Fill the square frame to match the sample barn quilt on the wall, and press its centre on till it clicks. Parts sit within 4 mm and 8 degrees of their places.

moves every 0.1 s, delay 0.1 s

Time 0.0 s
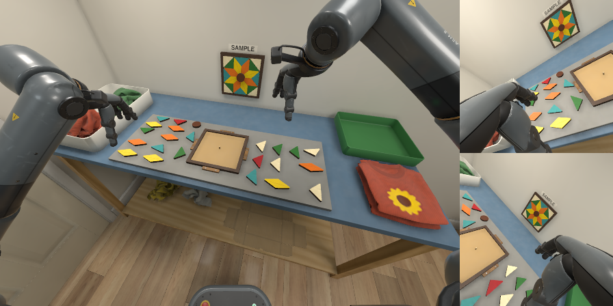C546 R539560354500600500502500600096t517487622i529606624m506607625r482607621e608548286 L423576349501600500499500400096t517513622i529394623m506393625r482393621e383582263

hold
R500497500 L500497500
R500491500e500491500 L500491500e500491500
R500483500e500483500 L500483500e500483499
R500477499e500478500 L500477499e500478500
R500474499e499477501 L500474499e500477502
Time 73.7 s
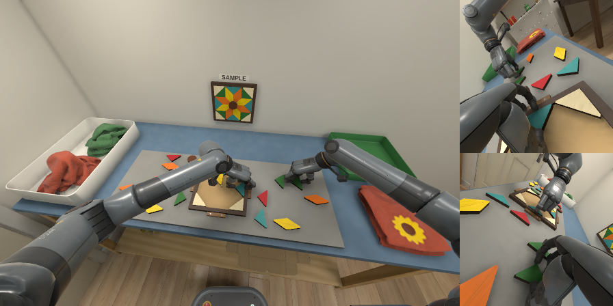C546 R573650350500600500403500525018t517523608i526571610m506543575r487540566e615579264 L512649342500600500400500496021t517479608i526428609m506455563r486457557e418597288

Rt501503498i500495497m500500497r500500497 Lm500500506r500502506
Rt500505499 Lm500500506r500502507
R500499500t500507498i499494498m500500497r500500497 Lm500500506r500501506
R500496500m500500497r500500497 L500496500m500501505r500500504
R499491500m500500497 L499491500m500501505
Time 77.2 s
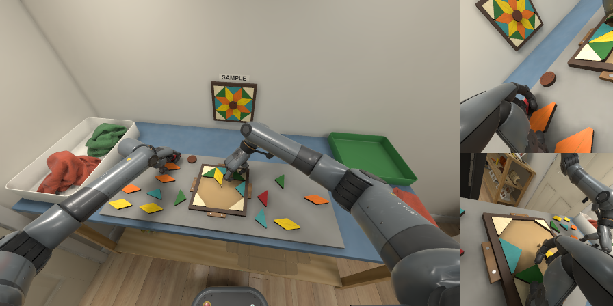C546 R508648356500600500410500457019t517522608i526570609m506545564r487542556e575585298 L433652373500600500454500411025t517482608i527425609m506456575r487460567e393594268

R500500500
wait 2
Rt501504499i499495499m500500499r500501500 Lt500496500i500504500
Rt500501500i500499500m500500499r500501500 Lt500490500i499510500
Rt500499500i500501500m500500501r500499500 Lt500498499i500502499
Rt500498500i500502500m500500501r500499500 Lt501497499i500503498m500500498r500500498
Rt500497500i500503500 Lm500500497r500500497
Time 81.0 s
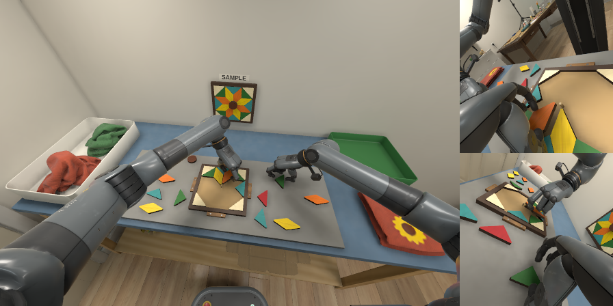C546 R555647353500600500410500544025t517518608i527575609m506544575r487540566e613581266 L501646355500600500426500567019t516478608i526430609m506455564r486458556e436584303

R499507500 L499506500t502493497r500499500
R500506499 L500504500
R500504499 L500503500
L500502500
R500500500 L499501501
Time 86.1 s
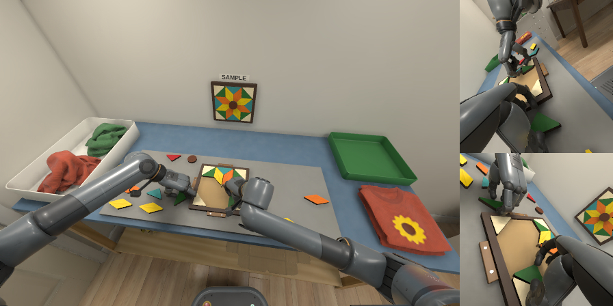C546 R505648330500600500457500590014t517525607i526567608m506544566r487542559e591609259 L454651333501600500400501497025t517483608i526426608m506457575r487460566e385587261

Rm500500506r500499505 Li500498502
Rm500500505r500499505
R500498501m500499504 L499501500
R500494501 L499497499
R497490501500498500500m500500501 L497487500500497501500
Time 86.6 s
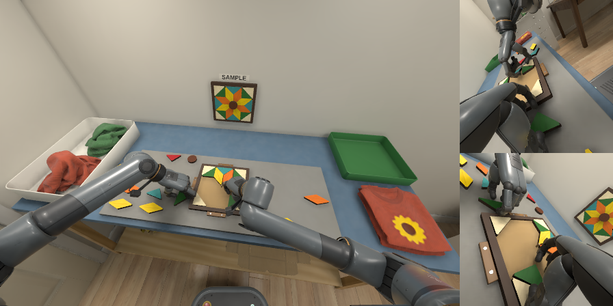C546 R505647330500600500457500590025t517518607i526575609m506544574r487540566e591609259 L454651333501600500400501497026t517483608i527425610m506457575r487460566e385587261

R490488501500495500500 L492472502500492501500
R477490501500490500500 L481470503500483501500i500501499
R463493501500484500500 L470479505500473500500e481476474
R454496502500480500500 L461489506500466500500
R449499503500478500500 L457496507500462500500
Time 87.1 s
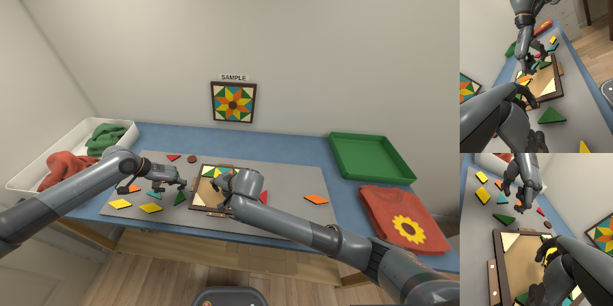C546 R493642331500600500441500580025t517518607i526575609m506544575r487540566e586608267 L444639335500600500406500465026t517483608i527425609m506457575r487460566e378579254

R448501502500477500500 L456500508501461500500
R448500502500477500500e467487534 L457500508501461500500
R449503503500478500500 L458500507501461501500e500504474
R451508503500479501500 L459500507500463501500e504514477
R460510502500482501500 L465501506500469500500e505516484
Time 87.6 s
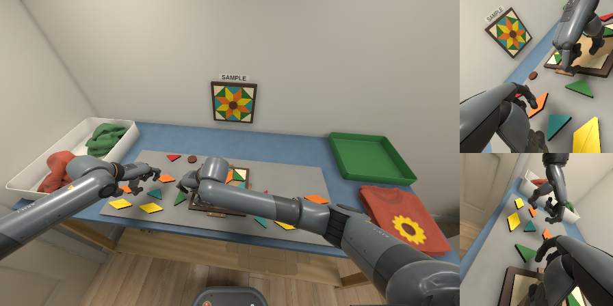C546 R464644333501600500412501548025t517517607i527575609m506544575r487540566e569603285 L420639340500600500454500411026t517483608i527425609m506457575r487460566e374573239

R473510502500488501500 L476501504501479501500
R486507501500494501500 L488501502500488501500
R496503500
L500500500
hold
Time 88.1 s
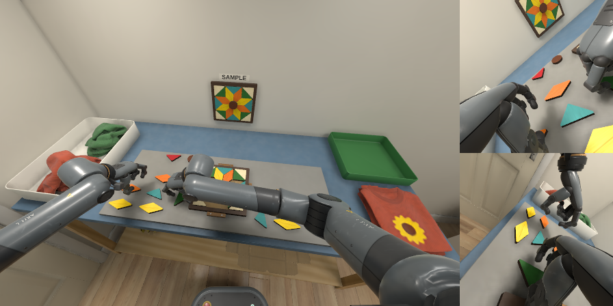C546 R453647334500600500406500534025t517517607i527575609m506544575r487540566e558599291 L411638341500600500480500402026t517483608i527425609m506457575r487460566e376578234

R500500500500500500500
R503493501499500498500t500495503i500506503
R509481503498500495500t500489511i501511511
R518479506498500492500t500488514i500511513
R527488508496500489500
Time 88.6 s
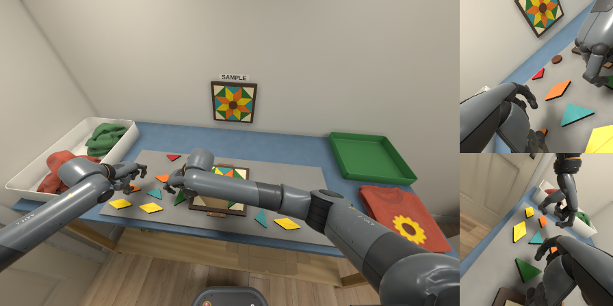C546 R457642335505600498406505534036t517511614i527583617m506544575r487540566e559597292 L411638341500600500480500402026t517483608i527425609m506457575r487460566e376578234

R528495508496500488500i500504504
R520499506497500490500
R511500504498500494500t500499501
R505500502
R502500500499500499500
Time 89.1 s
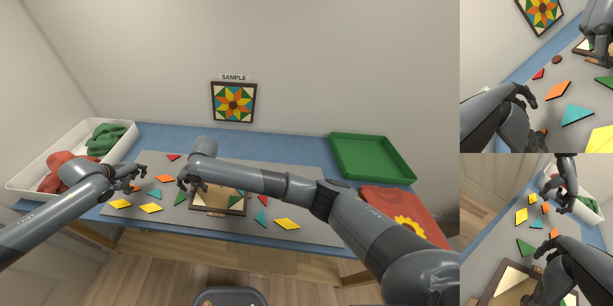C546 R468640338521598493408522533045t516504622i527589623m506544575r487540566e561592296 L411638341500600500480500402026t517483608i527425609m506457575r487460566e376578234

hold
hold
R501505500
R502510499
R502511499
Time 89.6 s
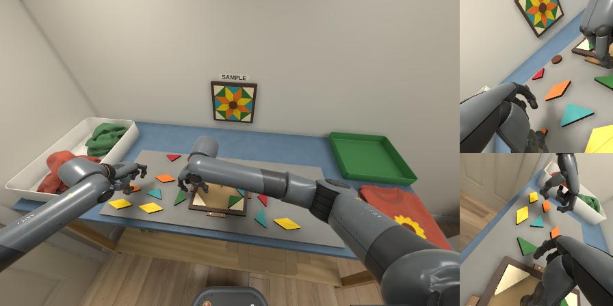C546 R468641338521597492408523533046t516504623i527589623m506544575r487540566e561592296 L411638341500600500480500402026t517483608i527425609m506457575r487460566e376578234

R501509500
R500507500
R499505500
R498502498
R497500497
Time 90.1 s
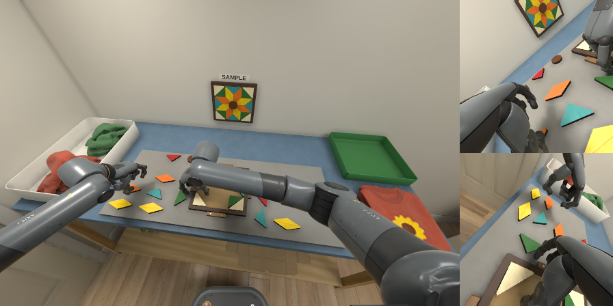C546 R468645337521597492408523533046t516504623i527589623m506544575r487540566e561593295 L411638341500600500480500402026t517483608i527425609m506457575r487460566e376578234

R496500497
R496500497
R496500496
R496499496
R496500497
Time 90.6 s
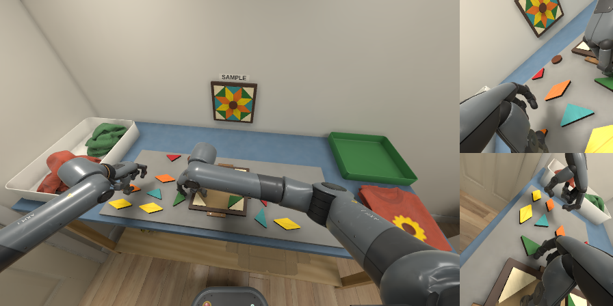C546 R466645336521597492408523533046t516504623i527589623m506544575r487540566e559593295 L411638341500600500480500402026t517483608i527425609m506457575r487460566e376578234

R496500498
hold
R500499499
R502496501
R503492502
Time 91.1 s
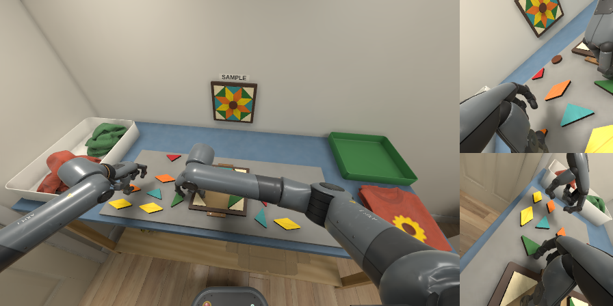C546 R465645335521597492408523533046t516504623i527589623m506544575r487540566e558594295 L411638341500600500480500402026t517483608i527425609m506457575r487460566e376578234

R502487501
R501485501
R500490500
R500496500
R500499500
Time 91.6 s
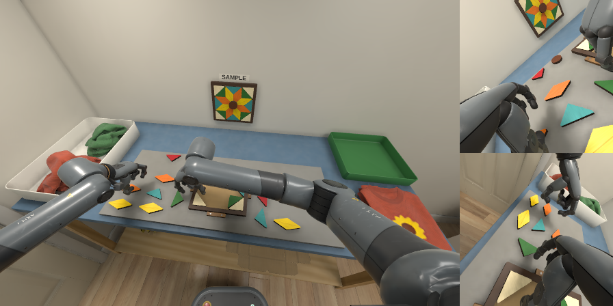C546 R466639335521597492408523533046t516504623i527589623m506544575r487540566e559592296 L411638341500600500480500402026t517483608i527425609m506457575r487460566e376578234

hold
R501501499t501501497i500497496 L501501500
R509504497500499500500t501506491i500491489 L504506499
R519506493t501511485i499488486 L508512499
R536505488499497501500t500511488i499490490 L516511498
R551504483499495501500t500502500i500499500 L522507497
